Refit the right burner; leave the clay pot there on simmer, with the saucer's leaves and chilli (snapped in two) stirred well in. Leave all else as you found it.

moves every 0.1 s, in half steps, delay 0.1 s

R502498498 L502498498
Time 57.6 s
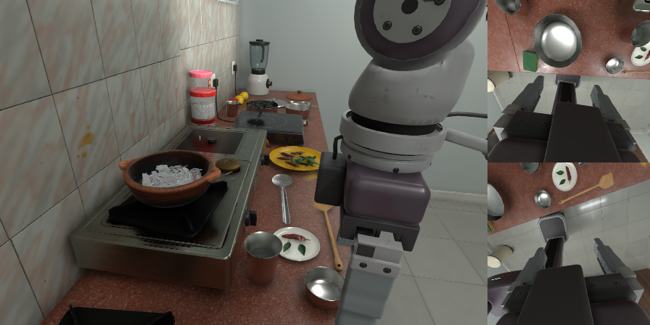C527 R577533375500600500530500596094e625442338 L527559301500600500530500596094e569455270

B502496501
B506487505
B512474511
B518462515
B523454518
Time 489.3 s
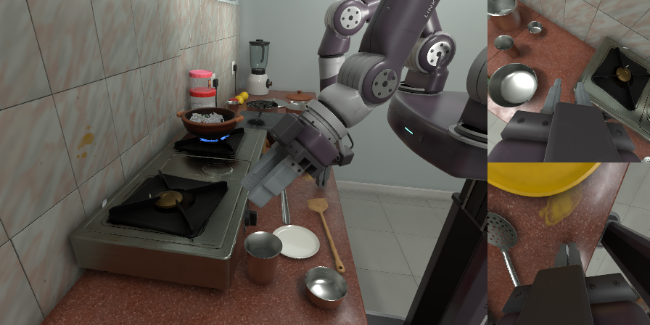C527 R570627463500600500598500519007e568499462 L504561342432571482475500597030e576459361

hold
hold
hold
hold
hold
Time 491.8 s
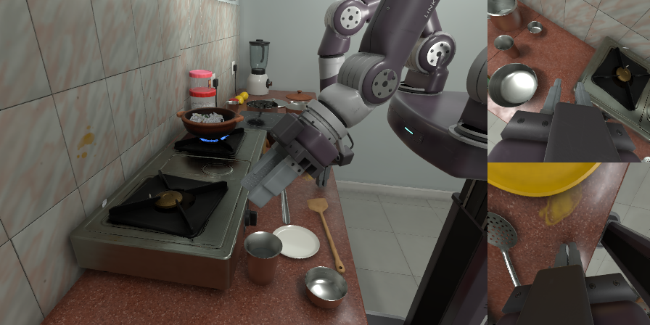C527 R570627463500600500598500519007e568499462 L504561342432571482475500597030e576459361

hold
hold
hold
hold
hold
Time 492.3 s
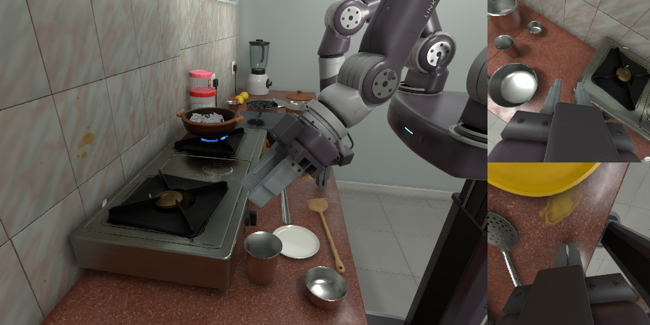C527 R570627463500600500598500519007e568499462 L504561342432571482475500597030e576459361

hold
hold
hold
hold
hold
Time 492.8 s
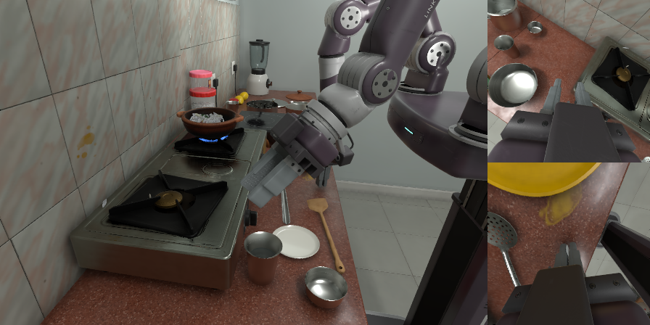C527 R570627463500600500598500519007e568499462 L504561342432571482475500597030e576459361

hold
hold
hold
R502466500
R502432502500500500540
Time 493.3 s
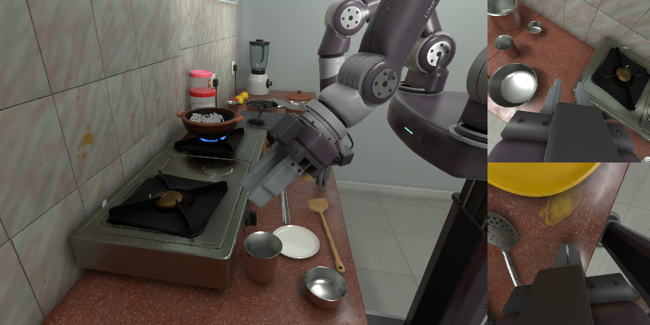C527 R570627463500600500598500519007e568499462 L504561342432571482475500597030e576459361

R503412505500500500540
R505404511500500500536 L504498501
R506396517
R505390521
R507388521
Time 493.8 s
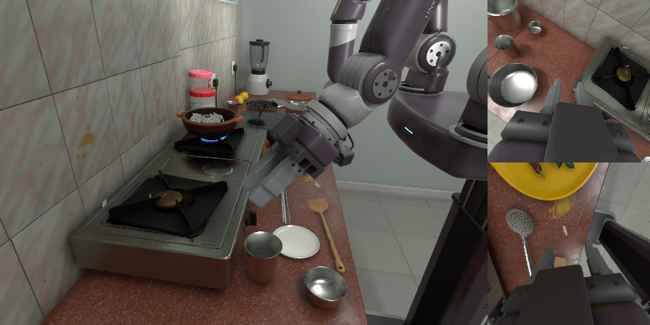C527 R570607464499600500598501519060e577477464 L504561342432571482475500597030e576459361

R509392521500500498500
R509408519e561426509 Le502500500
R508430515
R503462508
R499486504
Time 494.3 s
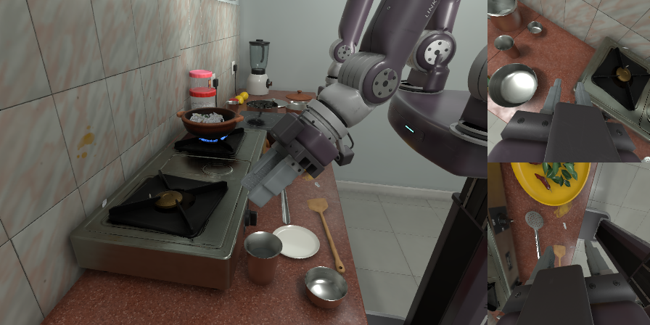C527 R571579470499600500598501519060e594455467 L504561342432571482475500597030e576459361

hold
hold
hold
R504500501
hold
